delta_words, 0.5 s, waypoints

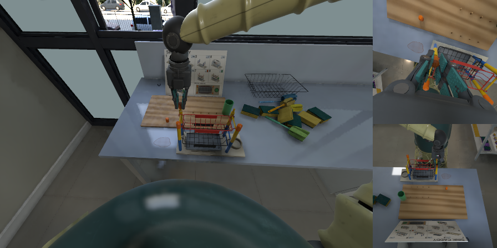R -26 335 404, -1 100 0, 100 1 -5, 15. Camera 576, 0 76 65, 100 0 0

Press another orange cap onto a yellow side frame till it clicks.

R down 14 close 15
